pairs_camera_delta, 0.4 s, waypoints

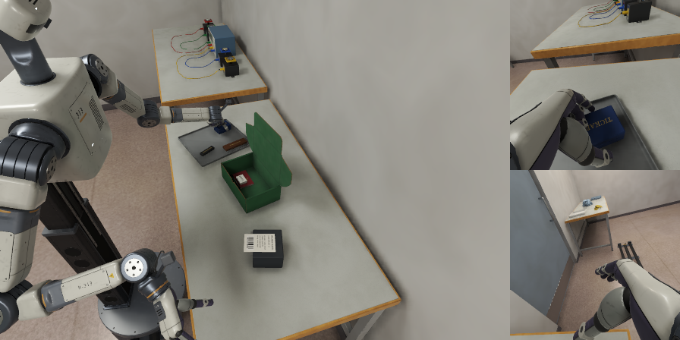R -117 380 706, 77 46 45, 1 69 -72, 96, tips 15 -12 123, 21 106 124, 4 106 125, -13 107 122, -28 104 102. L -187 -256 1678, 35 46 82, 62 54 -57, 50, tips 15 -2 124, 15 -91 125, 6 -44 74, -10 -41 66, -21 -39 60. Base. Camera 1807, 0 -73 -69

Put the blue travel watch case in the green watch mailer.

R: position x=+0 y=+0 z=+0 thumb thumb_x=+0 thumb_y=+0 thumb_z=+0 ring ring_x=+0 ring_y=+0 ring_z=+0 | L: position x=+0 y=+0 z=+1 rotation rx=+0.1 ry=+0.0 rz=+0.0 grip=-18 thumb thumb_x=+0 thumb_y=-13 thumb_z=+0 index index_x=+0 index_y=+13 index_z=+0 middle middle_x=+0 middle_y=+0 middle_z=+0 ring ring_x=+0 ring_y=+0 ring_z=+0 little little_x=+0 little_y=+0 little_z=+0 | base forward=+0 left=+0 turn_left=+0.0
